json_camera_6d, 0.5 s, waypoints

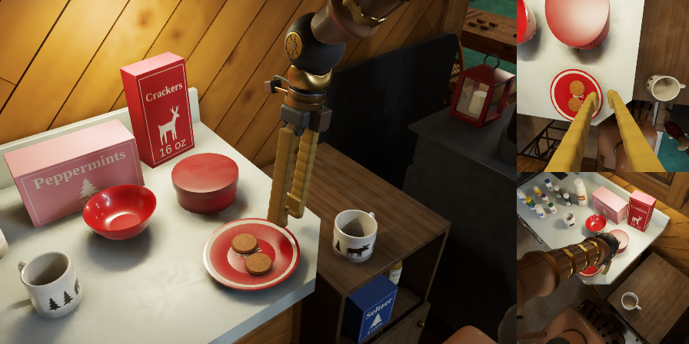R 54 74 858, -11 87 49, 69 -29 67, 26. Camera 1536, -1 -80 -59
{"arm": {"position": [0.054, 0.074, 0.858], "rotation": [-0.718, -0.407, 0.565, 0.687, -0.286, 0.668], "gripper": 0.026}}

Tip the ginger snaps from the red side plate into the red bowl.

{"arm": {"position": [0.054, 0.085, 0.865], "rotation": [-0.718, -0.407, 0.565, 0.687, -0.287, 0.668], "gripper": 0.026}}
